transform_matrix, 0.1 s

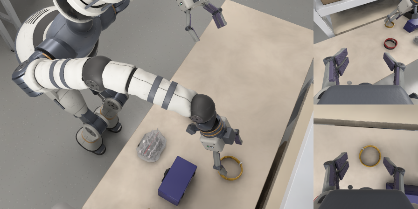R 700 -119 818, 49 8 -87, 9 -100 -4, 94. L 469 197 932, 75 -31 -58, -42 -90 -7, 94. Camera 671 -500 1616, -26 46 -85, 86 50 1
right matrix: 0.868 0.089 0.488 0.700 0.059 -0.995 0.075 -0.119 0.493 -0.036 -0.869 0.818; gripper: 0.094
left matrix: 0.505 -0.424 0.752 0.469 -0.302 -0.903 -0.306 0.197 0.809 -0.073 -0.584 0.932; gripper: 0.094

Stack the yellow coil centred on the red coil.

right matrix: 0.848 0.038 0.528 0.718 0.007 -0.998 0.061 -0.130 0.529 -0.048 -0.847 0.806
left matrix: 0.506 -0.425 0.751 0.469 -0.303 -0.902 -0.306 0.197 0.807 -0.073 -0.586 0.932
